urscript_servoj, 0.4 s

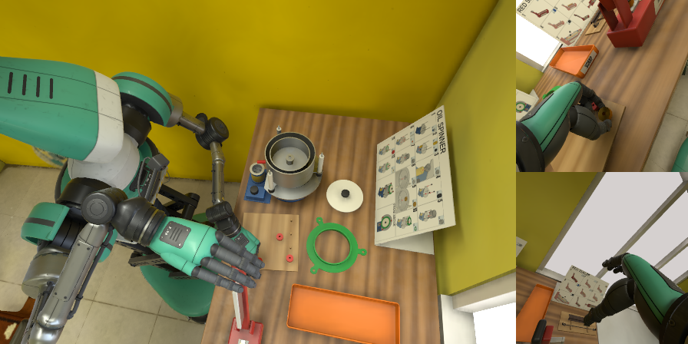R joints 133 63 -80 123 -113 93 -116, 452 -219 571, 49 -9 -87, 85 -15 50, 96, tips 15 -12 123, 21 106 124, 4 106 125, -13 107 122, -28 104 102. L joints 34 20 -67 109 13 -72 40, 382 -77 30, 0 0 -100, -84 55 0, 11, tips 16 -29 124, 16 -68 125, 6 -44 69, -10 -41 61, -21 -40 55. Torso joints 288. Base. Camera 574 -343 1129, -18 47 -86, 97 22 -8
servoj([2.3269, 1.1017, -1.3917, 2.1530, -1.9752, 1.6153, -2.0266]) # right
rq_move(0) # right
set_thumb([0.015, -0.012, 0.123]) # right
set_index([0.021, 0.106, 0.124]) # right
set_middle([0.004, 0.106, 0.125]) # right
set_ring([-0.013, 0.107, 0.122]) # right
set_little([-0.028, 0.104, 0.102]) # right
servoj([0.5977, 0.3541, -1.1769, 1.9057, 0.2198, -1.2489, 0.6963]) # left
rq_move(225) # left
set_thumb([0.016, -0.029, 0.124]) # left
set_index([0.016, -0.068, 0.125]) # left
set_middle([0.006, -0.044, 0.069]) # left
set_ring([-0.010, -0.041, 0.061]) # left
set_little([-0.021, -0.040, 0.055]) # left
set_torso([0.288])
set_base([0.000, 0.000, 0.0000])

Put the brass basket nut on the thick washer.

servoj([0.6099, 0.3512, -1.1641, 1.9314, 0.2369, -1.2843, 0.6909]) # left
rq_move(255) # left
set_thumb([0.017, -0.042, 0.121]) # left
set_index([0.017, -0.055, 0.122]) # left
set_middle([0.006, -0.044, 0.064]) # left
set_ring([-0.010, -0.041, 0.057]) # left
set_little([-0.021, -0.041, 0.052]) # left
set_base([0.000, 0.000, 0.0001])
